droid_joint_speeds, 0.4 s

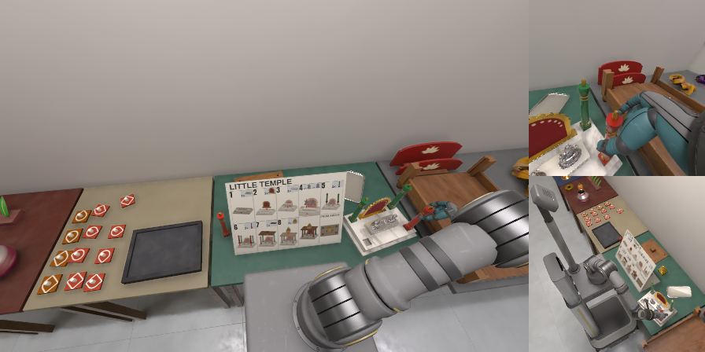R joints 77 43 -1 95 74 44 -72, 305 -437 153, 43 35 -83, 62 -78 -1, 31, tips 13 9 105, 12 69 105, 6 36 62. Torso joints 582. Base. Camera 14 148 789, 62 -7 -78, -12 -99 0

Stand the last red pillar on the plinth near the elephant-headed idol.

[-0.06, -0.29, -0.07, 0.05, -0.22, 0.16, 0.27, 0.61, 0.000, 0.000, 0.000, 0.000, 0.000, 0.000, 0.000, 0.000, 0.000, 0.000, 0.000, 0.000, 0.000]
